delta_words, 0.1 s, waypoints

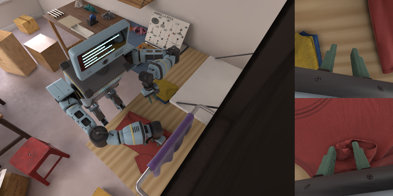R 16 1051 389, -1 100 0, -79 -1 61, 34. L 5 944 656, 20 97 -16, -87 11 -47, 30. Base. Camera 1854, -3 81 58, 100 4 0

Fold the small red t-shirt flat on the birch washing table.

R down 2 tipaway 0 L right 0 B499500500
